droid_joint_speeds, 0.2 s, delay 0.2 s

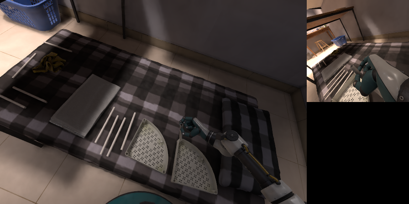R joints 8 48 96 119 -29 -14, 495 -299 379, 20 84 -51, 97 -23 1, 1, tips 18 36 105, 19 58 107, 6 45 63, -9 42 57, -20 38 54. Torso joints 13. Base. Head -16 31. Camera 315 -29 1019, 46 -24 -85, -25 -96 14

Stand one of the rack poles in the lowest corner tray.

[0.14, 0.02, -0.54, 0.60, -0.53, -0.38, 1.00, 0.000, 0.000, 0.000, 0.000, 0.000, 0.000, 0.000, 0.000, 0.000, 0.000, 0.000, 0.000, 0.000, 0.000, 0.000, 0.000, 0.000, 0.000, 0.00, 0.00, 0.00]
